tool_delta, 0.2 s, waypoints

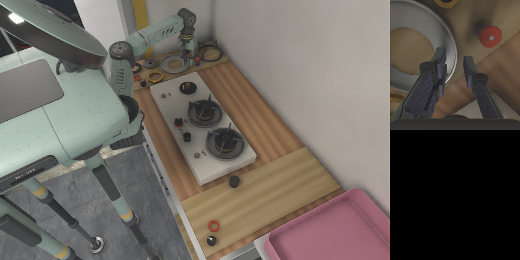R -46 910 1169, 0 100 0, 94 1 -33, 24. Base. Camera 1763, -1 79 61, 100 1 0

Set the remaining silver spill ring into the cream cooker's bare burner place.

R500500518500500500500 B500500500
